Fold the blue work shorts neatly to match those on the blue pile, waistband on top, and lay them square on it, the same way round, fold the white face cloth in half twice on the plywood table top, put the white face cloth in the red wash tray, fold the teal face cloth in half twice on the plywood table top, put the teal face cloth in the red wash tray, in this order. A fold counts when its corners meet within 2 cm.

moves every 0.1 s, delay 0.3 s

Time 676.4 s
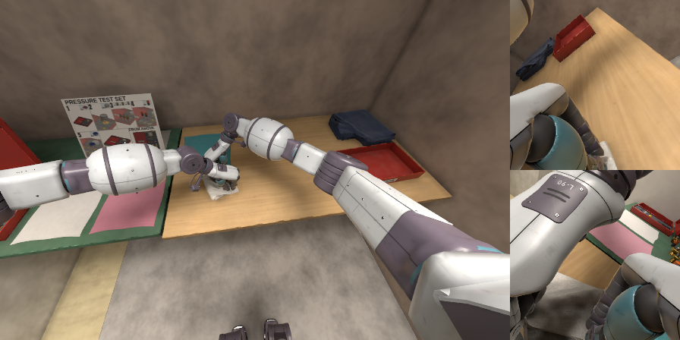C551 R460668384502600491408498461000t519547654i526563655m509554589e565604331 L476669363501600509404504474000t522456654i525435655m509444578e364575291

Rt502518494i502483493
Rt503517495m500500496
Ri502483494m500500496
Rt504517495i502483494m500500496
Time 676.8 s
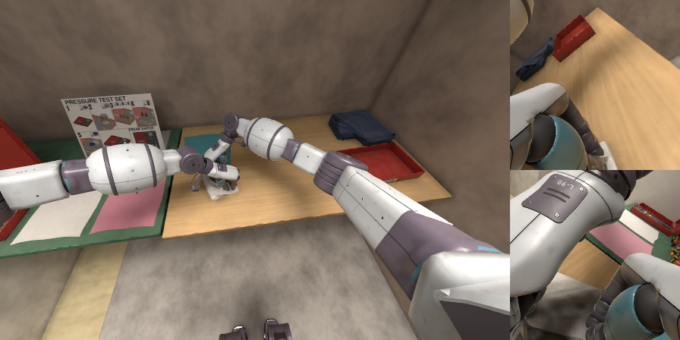C551 R460668384502600491408498461000t520551653i526565655m509554590e565604331 L476669363501600509404504474000t522456654i525435655m509444578e364575291

Ri501482493m500500496
Rm500500496
Rm500500496
Rm500501497
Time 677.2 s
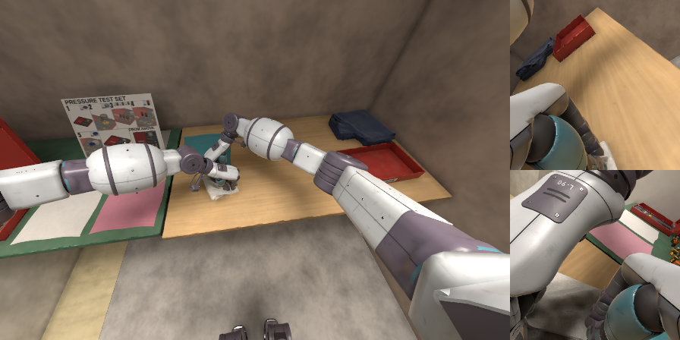C551 R460668384502600491408498461000t520552654i528564655m509554584e565604331 L476669363501600509404504474000t522456654i525435655m509444578e364575291

hold
Rm500501499
hold
hold
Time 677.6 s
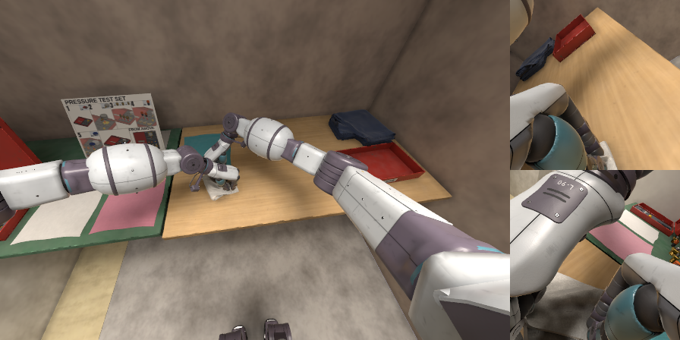C551 R460668384502600491408498461000t518552654i525565655m509555579e565604331 L476669363501600509404504474000t522456654i525435655m509444578e364575291

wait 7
R500499500500500501500
R501498500500499501500t504511496i502489496m500500502
R502498500500499501500t504495499i500504499m500499507
R502497501500498502500t504488499i498515500m500499513
R503497501499498502500t503481500i498519500
R504497502499498502500m500500507
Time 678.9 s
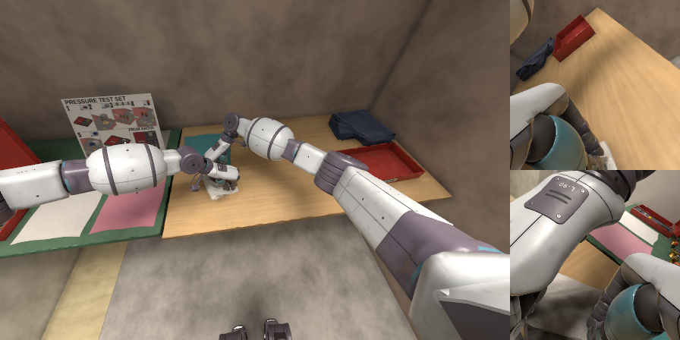C551 R460668384501600491408497460000t518552653i525565655m509556580e565604331 L476669363501600509404504474000t522456654i525435655m509444578e364575291

R505499503499498502500i499507500
R506500503
R508500503
R509500503
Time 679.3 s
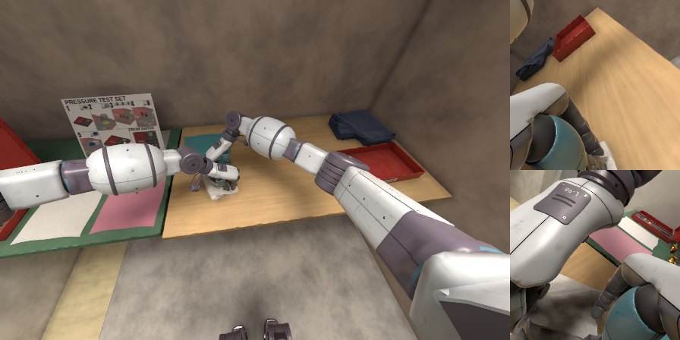C551 R461667384498599490410494458015t522534653i523583655m509555592e566604331 L476669363501600509404504474000t522456654i525435655m509444578e364575291

R507502503
R504504502
R501504501
R500504500
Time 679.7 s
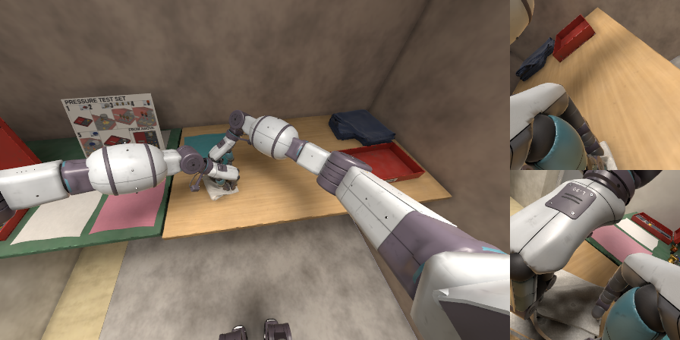C551 R465667386497599490410493457017t522532653i523584655m509554593e567604331 L476669363501600509404504474000t522456654i525435655m509444578e364575291

R500503500
hold
hold
hold
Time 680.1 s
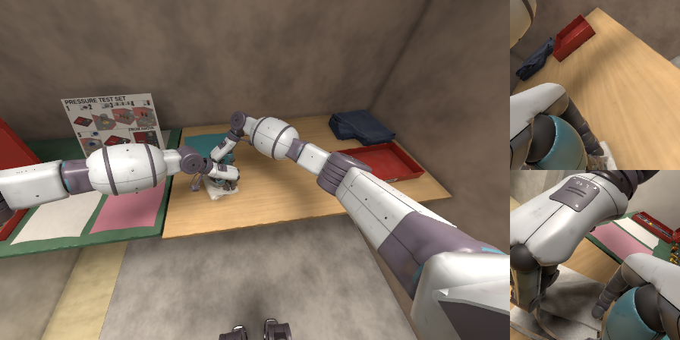C551 R465669386497599490410493457017t522532653i523584655m509554593e567604331 L476669363501600509404504474000t522456654i525435655m509444578e364575291

R500502500
R500503500
R500503500
R500503500
R500503500
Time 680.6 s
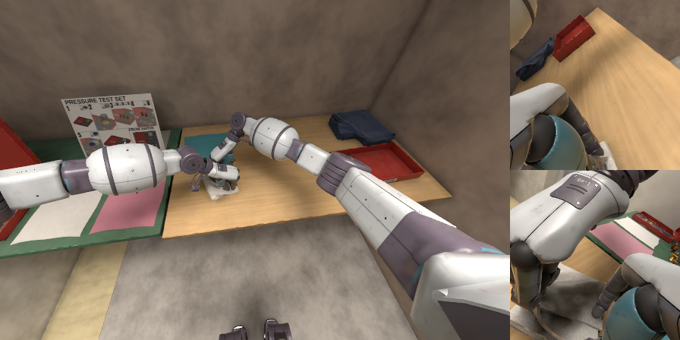C551 R465669386498599490410493457017t522532653i523584655m509554593e567605331 L476669363501600509404504474000t522456654i525435655m509444578e364575291

R499503500
R499503501
R500503500
R500503500
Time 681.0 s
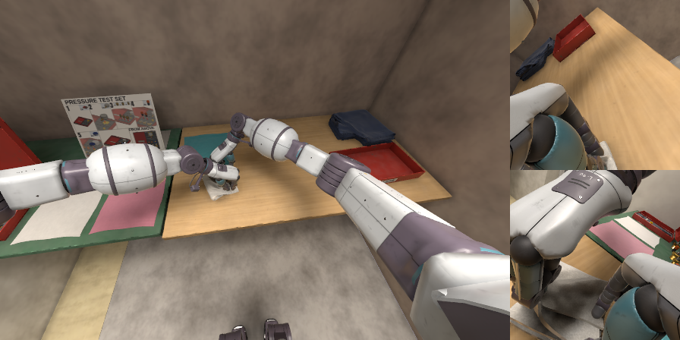C551 R465670386498599490410493457017t522532653i523584655m509554593e567605330 L476669363501600509404504474000t522456654i525435655m509444578e364575291

R500503500
R500503500
R500503500
Ri500501500
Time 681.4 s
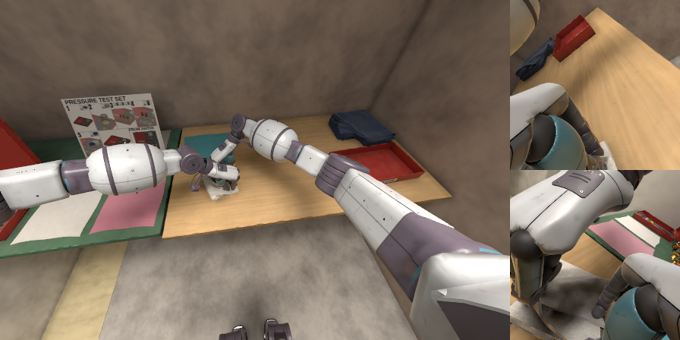C551 R465672386497599490410493457017t522532653i523584655m509554593e566605330 L476669363501600509404504474000t522456654i525435655m509444578e364575291

R500500500
hold
hold
Rt499499500
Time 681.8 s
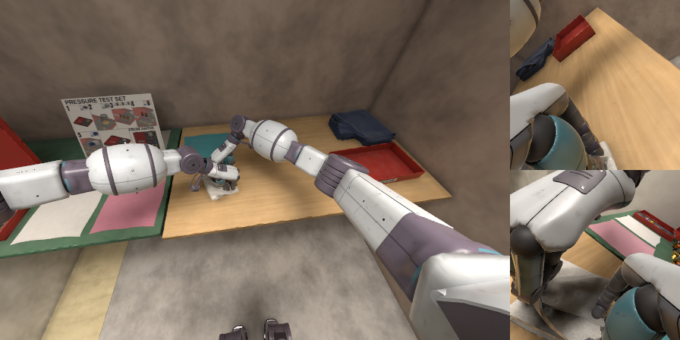C551 R465672386497599490410493457017t522532653i523584655m509554593e566606330 L476669363501600509404504474000t522456654i525435655m509444578e364575292

R500500500i499501500
hold
Rt500503500i500498500
R501501501t500505500i500495500
R503502502
R503502502t500504500i501495500
R503501501t500504500i501494500
R503501501t500504500i501494500
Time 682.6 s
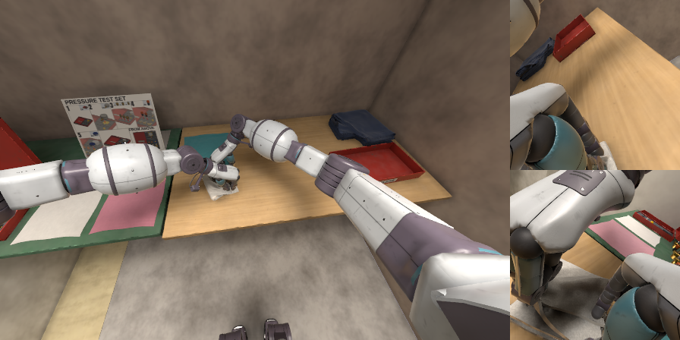C551 R465672386497599490410493457015t521534653i523583655m509554593e566606330 L476669363501600509404504474000t522456654i525435655m509444578e364575292

R504502502t500504500i501493500
R503502502t500504500i501493500
R503502502t500504500i501492499
R503502502500500500500t500505500i500497499
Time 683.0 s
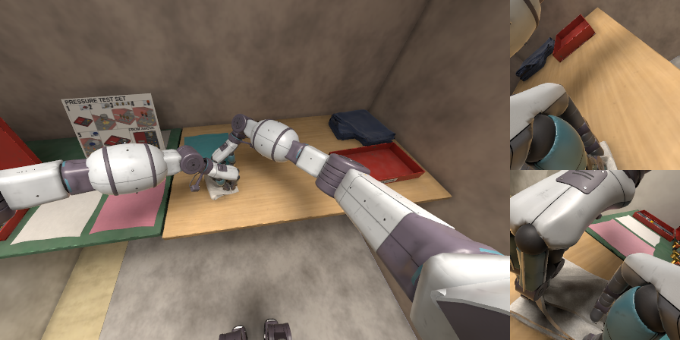C551 R466672387497599490410493457008t521538653i524578655m509554593e567606330 L476669363501600510404504474000t522456654i525435655m509444578e364575292

R504502502t500505500
R504502502t500506499
R503502502t500506499
Rt500506499
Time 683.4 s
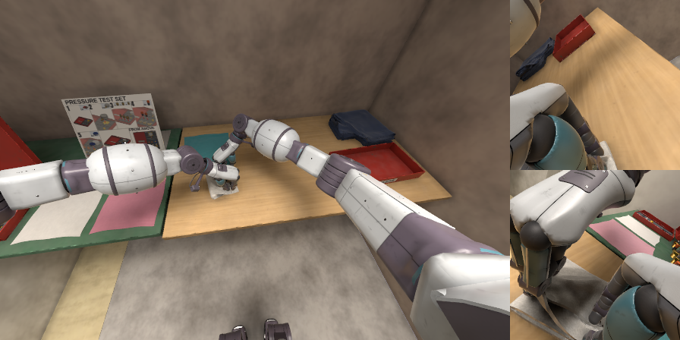C551 R468672387497599489410493457003t522541654i524574656m509554593e567606330 L476669363501600510404504474000t522456654i525435655m509444578e364575292

Rt500505500
Rt500505500
Rt500506500
hold
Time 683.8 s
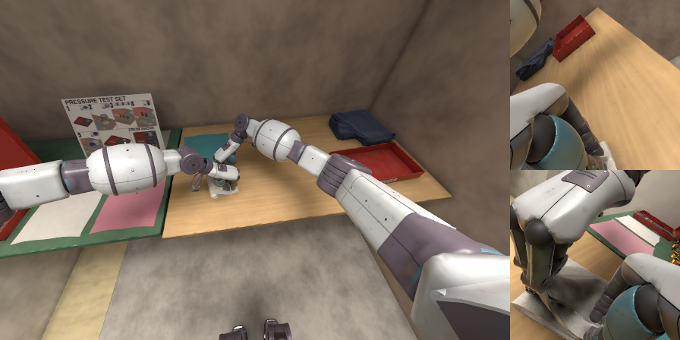C551 R468672388497599489410493457000t522546654i523577656m509554593e567606330 L476669363501600510404504474000t522456654i525435655m509444578e364575292

Rt500507498i501491498m500500499
R500501500500500500500t500506498
R500501501t500498498i501496498
R500502501499500501500t500489499i500503499
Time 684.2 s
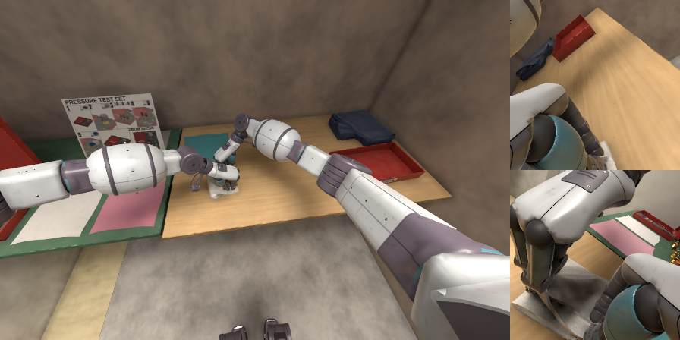C551 R469672388497599489410493457000t522548655i523577656m509554593e567606330 L476669363501600510404504474000t522456654i525435655m509444578e364575292

R501501501499500502500t500486499i499507499m500500501
R501499501499500502500t500486500i499507500
R500497501499500503500t499490500i499507500
R499496500498501503500t499493500
R499496500t500499500
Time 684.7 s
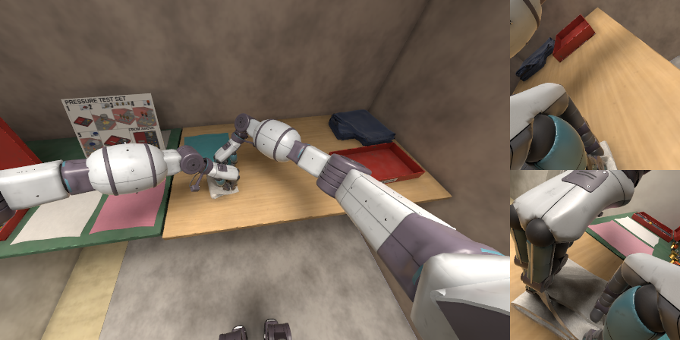C551 R469672388496599488410491457007t522540653i523579655m509555592e568606330 L476669363501600509404504474000t522456654i525435655m509444578e364575292

R499494500499500502500t500502500
R498493499t500502500
R498494499t500505499i500496499m500500499
R498494499t501508499i501492499m500500496
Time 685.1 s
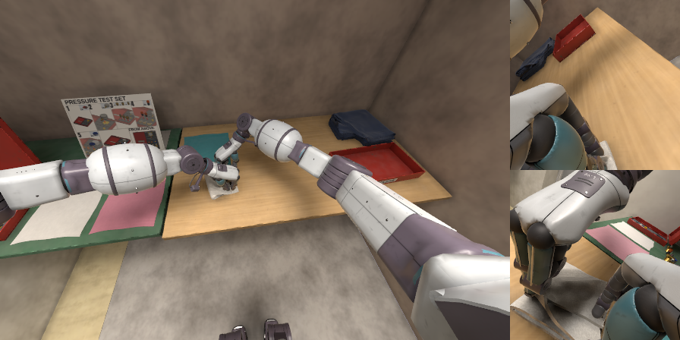C551 R469671388492599486410487458020t521530653i523585655m509555593e568607329 L476669363501600509404504474000t522456654i525435655m509444578e364575291

R499496500t500501500i500499500m499500500
Rt500497501m500500501
R500500500t500496501m500500502
Rt500498500m500500501
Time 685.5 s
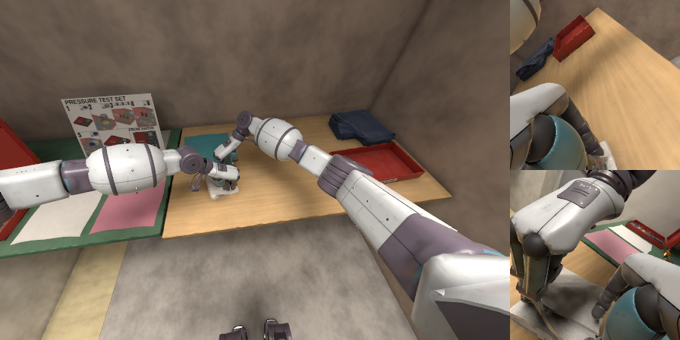C551 R468668388491599486410486458013t521535653i523582654m509555592e568606330 L476669363501600510404504474000t522456654i525435655m509444578e364575291

hold
R500500500500500499500
R500499500
R499498499501501498500
R498497499502501497500
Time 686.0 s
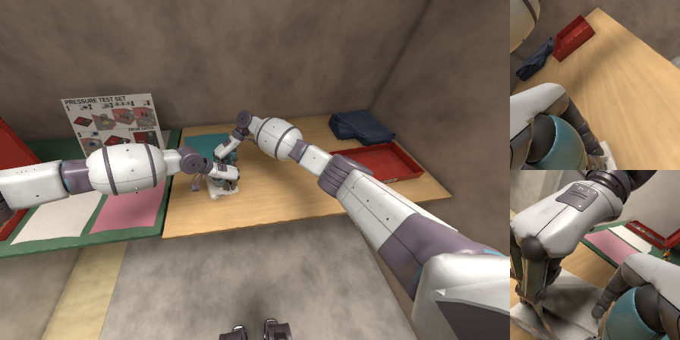C551 R468667388491599486410486458016t521533653i523583655m508554593e568606330 L476669363501600509404504474000t522456654i525435655m509444578e364575291

R497496499502501496500
R496496499502501495500
R495497498502502495500
R494497498502502495500
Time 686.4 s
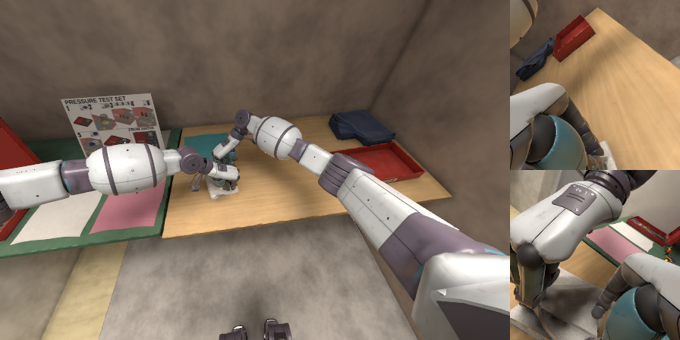C551 R467666387495599488409490459016t521533653i523583655m508554593e569605330 L476669363501600509404504474000t522456654i525435655m509444578e364575291

R493496499502501495500
R492496499502501495500
R491498498502502495500
R491499497503502495500
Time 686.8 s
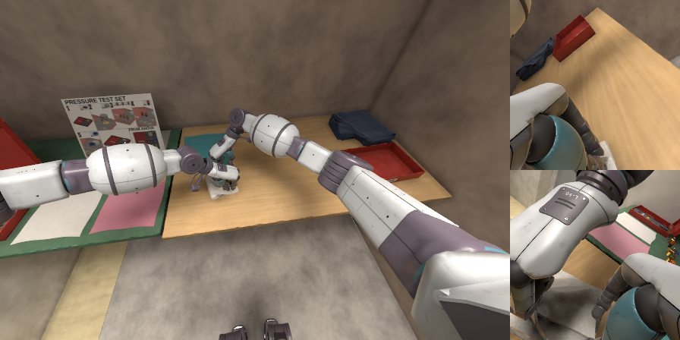C551 R465665387502600491408498461016t521533653i523583655m508554593e568603331 L476669363501600509404504474000t522456654i525435655m509444578e364575291

R490498497503501495500
R490499498502501495500
R489500498501501496500
R486500497e490496503
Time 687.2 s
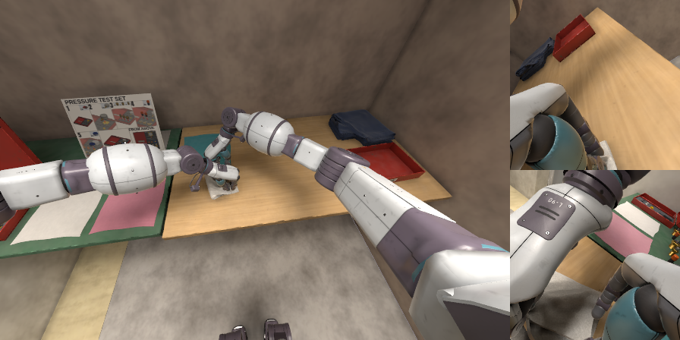C551 R462664386509599494407506463016t521533653i523583655m508554593e565601333 L476669363501600509404504474000t522456654i525435655m509444578e364575291

R483500496e489497502
R483501496e488499501
R486502496e489500499
R491504497
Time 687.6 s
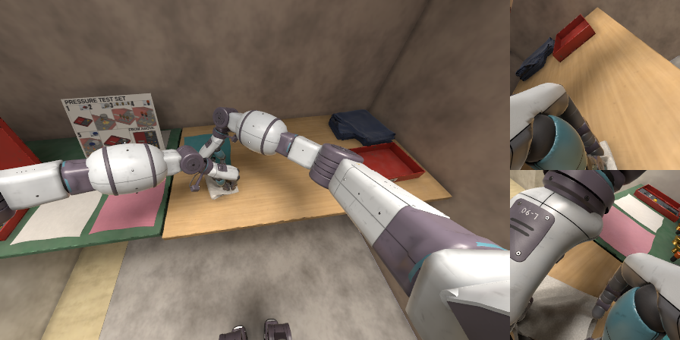C551 R457663385514599495407511464016t521533653i523583655m508554593e561599334 L476669363501600509404504474000t522456654i525435655m509444578e364575291

R497507500
R500509500
R500508500
hold
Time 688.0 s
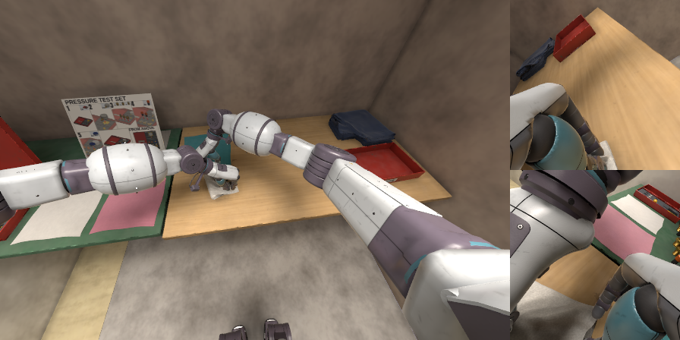C551 R452665384514599495407511464016t521533653i523583655m508554593e556599335 L476669363501600510404504474000t522456654i525435655m509444578e364575292

hold
hold
hold
R500501500
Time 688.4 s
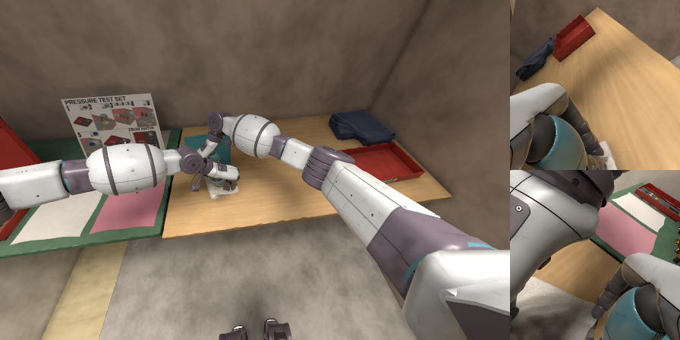C551 R452667384513599495407511464016t521533653i523583655m508554593e555600334 L476669363501600509404504474000t522456654i525435655m509444578e364575292

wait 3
R501500500
R502500501
R504500502501500500500
R505501502
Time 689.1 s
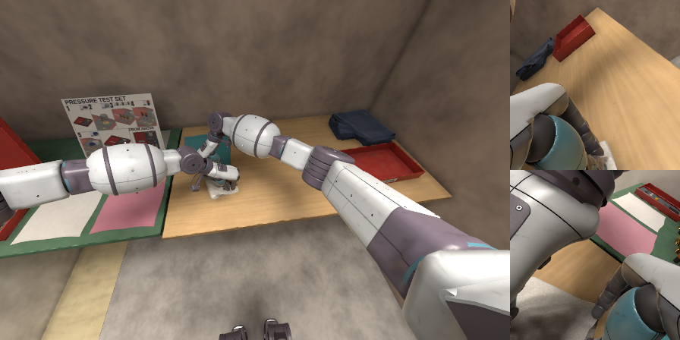C551 R452668384513599495407511464016t521533653i523583655m508554593e555600334 L476669363501600509404504474000t522456654i525435655m509444578e364575292

R506501502500500501500
R507501502
R507501503
R506501503
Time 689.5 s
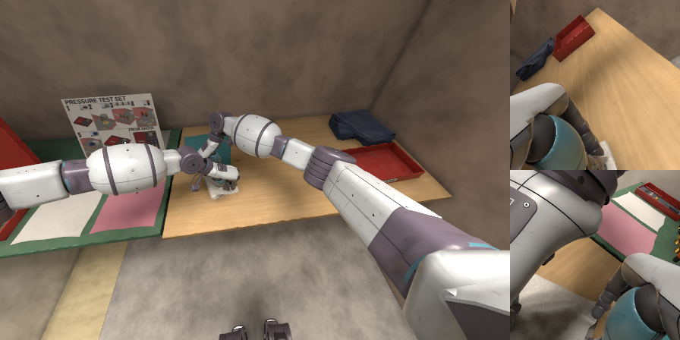C551 R453668384513599496407511464016t521533653i523583655m508554593e556600334 L476669363501600509404504474000t522456654i525435655m509444578e364575291

R506501503
R505501502
R504501501
R503500501
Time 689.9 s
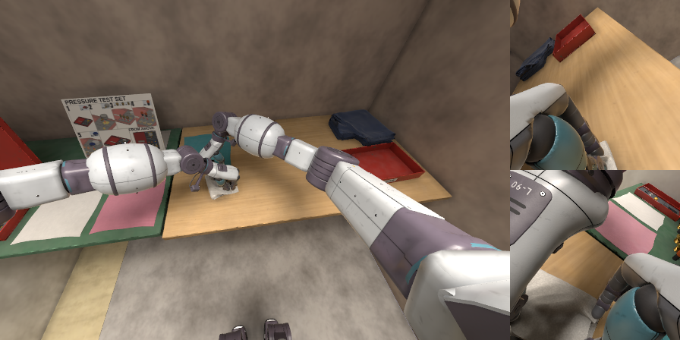C551 R456668385513599496407510464016t521533653i523583655m508554593e558601333 L476669363501600509404504474000t522456654i525435655m509444578e364575292

hold
hold
hold
hold
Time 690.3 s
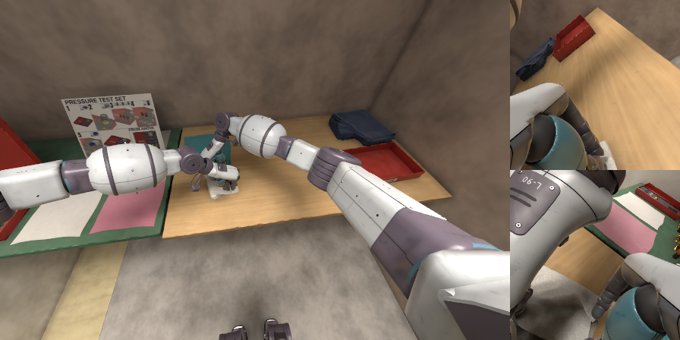C551 R458668386513599496407510464016t521533653i523583655m508554593e560601333 L476669363501600509404504474000t522456654i525435655m509444578e364575292

hold
R501501499500503501500
R502501499499505503500
R503502499499506504500
R502502499499506504500
R501503499498506504500
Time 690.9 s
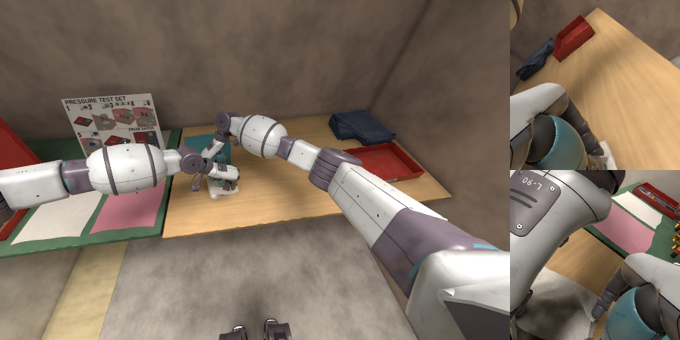C551 R458669386511599495406509466016t521533653i523583655m508554593e561601333 L476669363501600509404504474000t522456654i525435655m509444578e364575292

R501503500498506505500
R501504499499504506500
R501505499499503506500
R501503500
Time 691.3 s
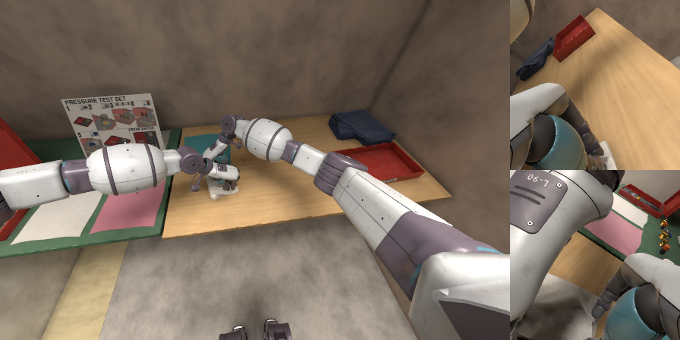C551 R458669386505600492403503475016t521533653i523583655m508554593e565605331 L476669363501600509404504474000t522456654i525435655m509444578e364575292

hold
hold
hold
R500501500
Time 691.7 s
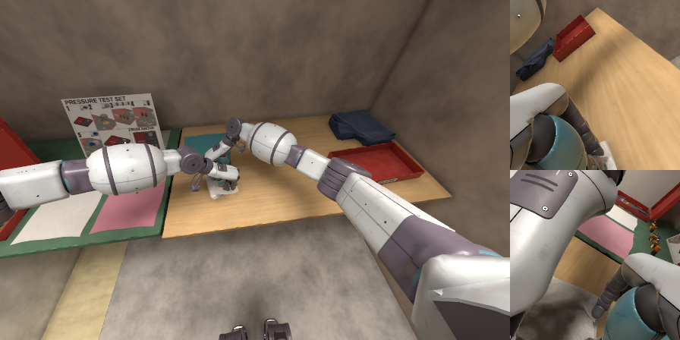C551 R458671385498600491402496479016t521533653i523583655m508554593e568608329 L476669363501600510404504474000t522456654i525435655m509444578e364575292

R500501500
R499502499
hold
hold
Rt500500501
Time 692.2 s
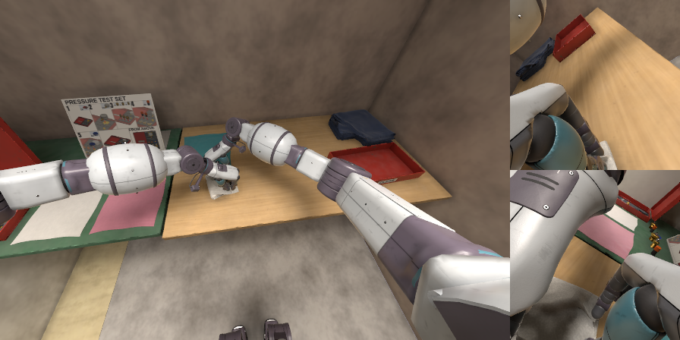C551 R458671385498600491402497479016t521533653i523583655m508554593e568608328 L476669363501600509404504474000t522456654i525435655m509444578e364575292

Ri500500501
hold
R500502500t500501500
R500503500499500501500
R500504500
R500504501
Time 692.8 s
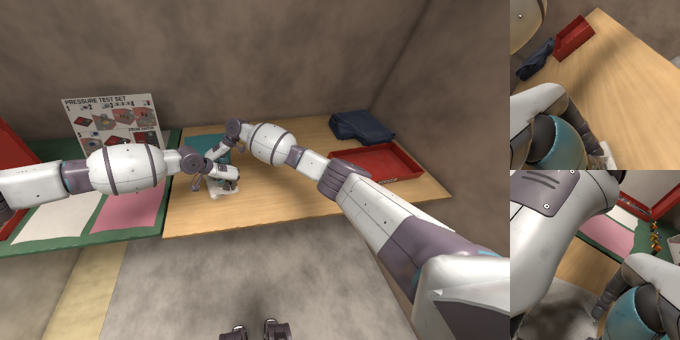C551 R458671385498600491402497479016t521533654i523583655m508554593e568608328 L476669363501600509404504474000t522456654i525435655m509444578e364575292

R500500500i500500499
Rt500500499
hold
hold
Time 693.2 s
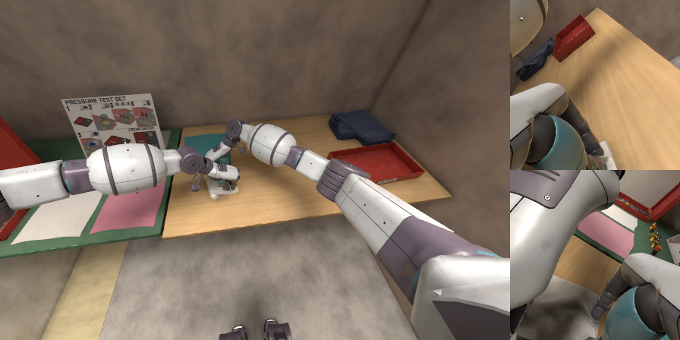C551 R458672385498600490402496479015t521533654i523583655m508554593e567609328 L476669363501600510404504474000t522456654i525435655m509444578e364575292

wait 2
Rt501497500i499503500
R501501500t500493500i498507500
R502501501t501488500i498512500
R503500501t501484500i498515500
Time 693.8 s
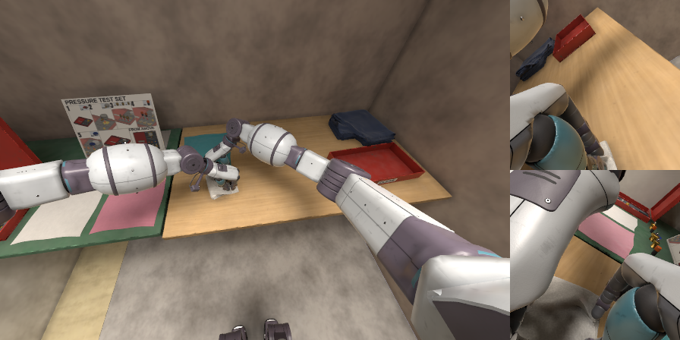C551 R458672385498600490402496479016t521533653i523583654m508555593e568609328 L476669363501600510404504474000t522456654i525435655m509444578e364575292

R504500501t500483500i498516499
R504501501t500486500i500507500
R503501501t499490500i500499500
R503501501t500499500i501499500
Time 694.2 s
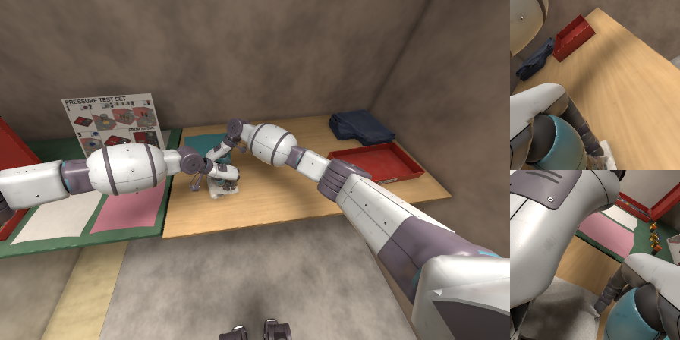C551 R459672385498600490402496479035t522521653i521597655m508555593e568609328 L476669363501600509404504474000t522456654i525435655m509444578e364575292

R504501501t500509500i501496500m500500499
R504501501t500515500i501494500m500499496
R503501501t500515500i501492500
Ri501493500m500500496
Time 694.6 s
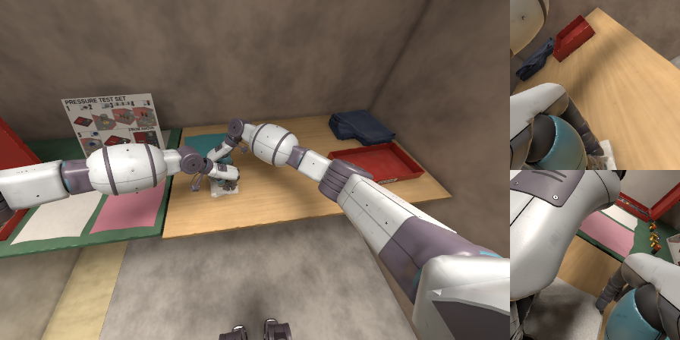C551 R460672386498600490402496479044t522513653i521601654m508555593e569609328 L476669363501600510404504474000t522456654i525435655m509444578e364575292

R500501500i500496500m500500496
Rm500500496
Rm500500496
Rm500501497
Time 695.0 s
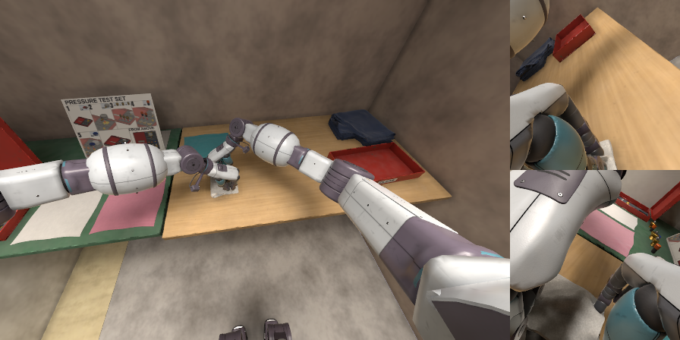C551 R462672386498600490402496479026t522527653i522593654m508554588e570609328 L476669363501600509404504474000t522456654i525435655m509444578e364575292

Rm500501500
R500500500m500500502
R500500500500500499500t499500500m500500504
R500500500501500498500t500498500m500500506
R499500500501499496500t500496500m500500507
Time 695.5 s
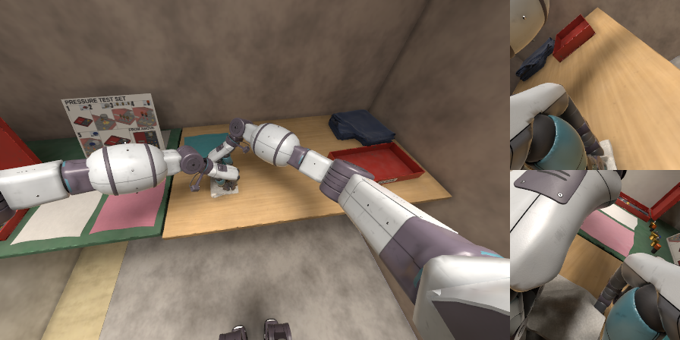C551 R462672386498600490402496479025t522528653i522592654m508555584e570609328 L476669363501600509404504474000t522456654i525435655m509444578e364575292

R499500500502499495500
R499499500502499494500
R499499500502500493500t499498501
R499498501502500493500
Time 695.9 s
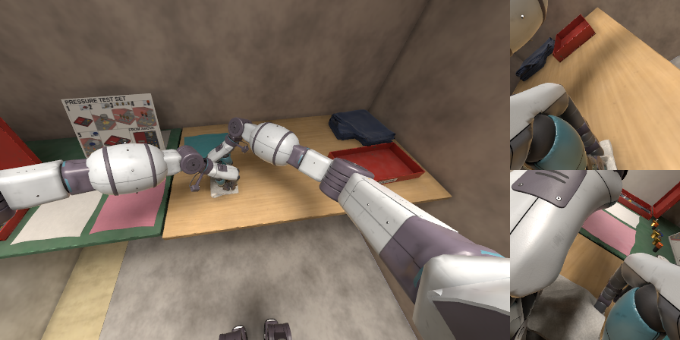C551 R462672386501600491402499478026t522527653i522592654m508554590e569608329 L476669363501600509404504474000t522456654i525435655m509444578e364575292

R498499500501499493500t500504500i500497500m500500499
R498499499501499494500t501509499i501493500m500500496
R498498500502500494500t501509498i501492499
R500499500501500495500t500505499m500500496
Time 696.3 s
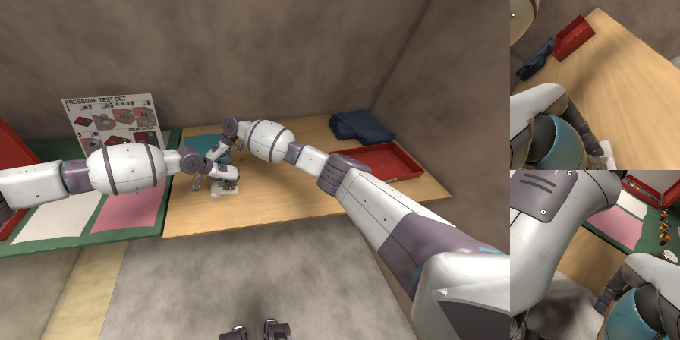C551 R462671386510599494403509477029t521524653i522592654m508554593e567605331 L476669363501600510404504474000t522456654i525435655m509444578e364575292

R499499500501499497500i500498500m500500496
R499500500500500498500t499499501i499501501m500500496
R499500500500500499500
R500500500m501500500
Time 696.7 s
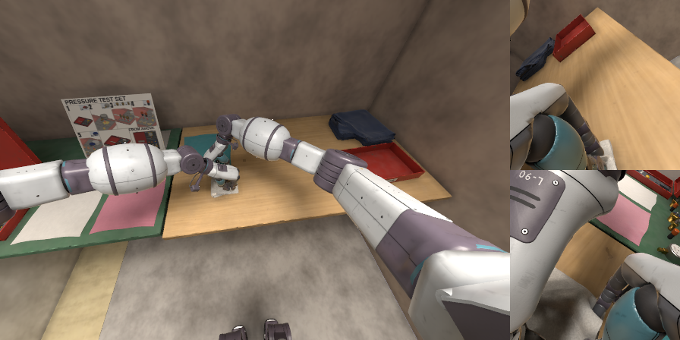C551 R461670386519598496404517477016t522533652i523585654m509554588e564602332 L476669363501600509404504474000t522456654i525435655m509444578e364575292

Rt500501500i500499500m500500502
Rm500500503
Rm499500503
Rm500500503
hold
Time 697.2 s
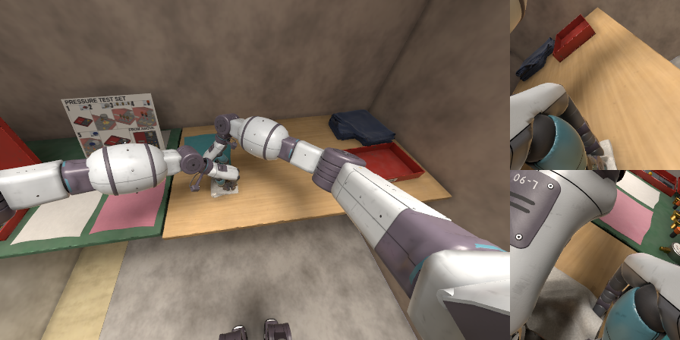C551 R461670386521598496405519477018t522532653i522585655m509554586e563602333 L476669363501600509404504474000t522456654i525435655m509444578e364575292

Rm500500502
hold
hold
R501498500m500500501
R502497500
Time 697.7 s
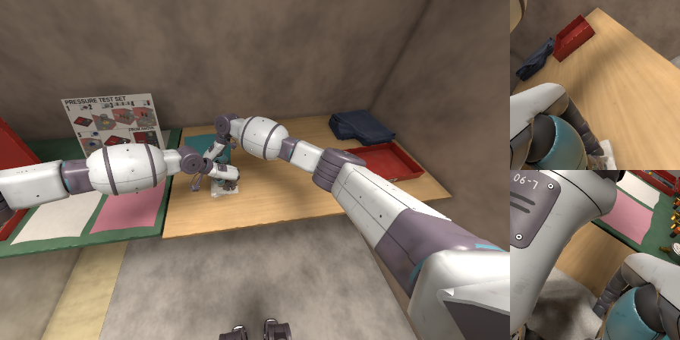C551 R461670386521598496405519477017t522532653i523585655m509554590e563602333 L476669363501600509404504474000t522456654i525435655m509444578e364575292

R503497500
R504498500499501500500
R505498501
R506499501
R507499501t500497500i500502500m500501502
